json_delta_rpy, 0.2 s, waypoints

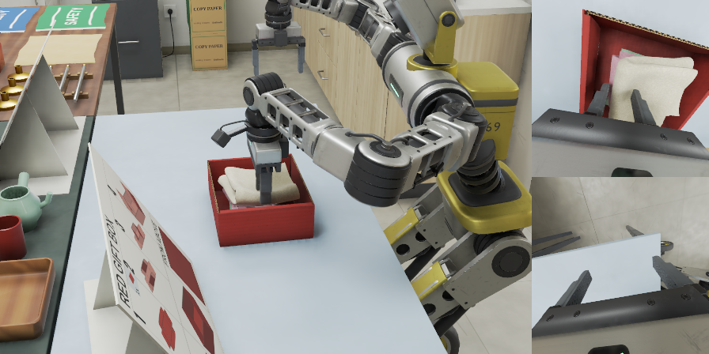R 327 -399 113, -1 0 -100, -99 -10 1, 108. L 403 191 79, 1 -6 -100, 11 -99 6, 40. Base. Camera 467 1355 739, -5 -88 -48, -100 6 -1

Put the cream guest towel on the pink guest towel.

{"left": {"position": {"x": -0.1, "y": 2.7, "z": 13.0}, "rotation": {"roll": 0.7, "pitch": 0.0, "yaw": 0.0}}, "base": {"forward": 0.0, "left": 0.1, "turn_left": 0.0}}
